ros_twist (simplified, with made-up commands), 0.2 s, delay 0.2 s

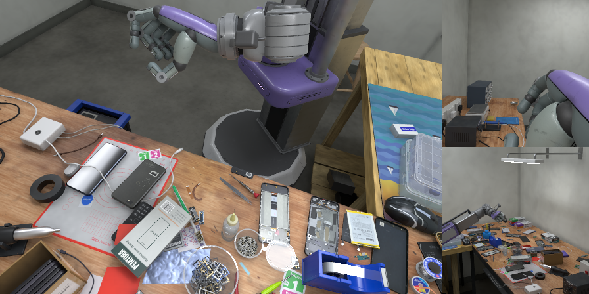R 610 364 357, 79 -5 -62, 35 -79 51, 13, tips 17 25 104, 17 70 104, 6 36 87, -8 31 78, -19 32 70. Camera 661 742 601, -32 -54 -78, -90 42 8

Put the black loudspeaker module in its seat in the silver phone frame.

twist: {linear: {x: -0.075, y: 0.032, z: -0.001}, angular: {x: -0.31, y: 0.16, z: 0.61}}
gripper: {position: 0.014}
thumb: {thumb_x: 0.000, thumb_y: 0.000, thumb_z: 0.000}
index: {index_x: 0.000, index_y: 0.000, index_z: 0.000}
middle: {middle_x: 0.000, middle_y: 0.000, middle_z: 0.000}
ring: {ring_x: 0.000, ring_y: 0.000, ring_z: 0.000}
little: {little_x: 0.000, little_y: 0.000, little_z: 0.000}
